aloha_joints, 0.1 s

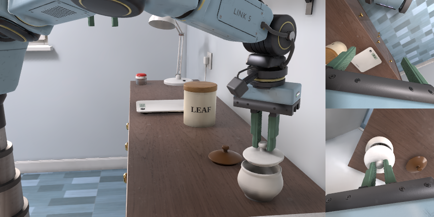R joints 56 106 -74 91 100 -67 -15, 266 -657 917, 10 -1 -100, -1 100 -1, 19. L joints 115 8 -89 84 114 -97 78, 401 -27 1143, 0 0 -100, 0 100 0, 110. Torso joints 269. Camera -302 -869 1147, 74 61 -27, 64 -77 0
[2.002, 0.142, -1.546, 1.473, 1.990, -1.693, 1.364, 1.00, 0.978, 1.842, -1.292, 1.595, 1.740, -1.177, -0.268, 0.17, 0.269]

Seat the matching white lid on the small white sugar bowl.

[2.002, 0.142, -1.546, 1.473, 1.990, -1.693, 1.364, 1.00, 0.972, 1.837, -1.314, 1.589, 1.755, -1.151, -0.279, 0.00, 0.269]
